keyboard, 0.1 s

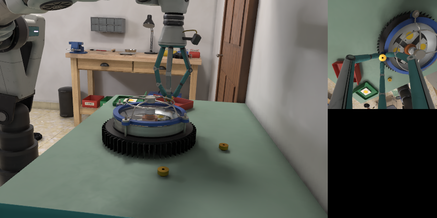R 26 186 798, 0 100 1, -93 0 -36, 24, tips 0 -18 198, 17 8 199, -16 9 199. Base. Camera 294, 1 28 96, 100 -4 0

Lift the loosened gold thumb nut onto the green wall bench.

> r2 e12 z3 thumb 0 -1 0 index 0 1 0 middle -1 1 0
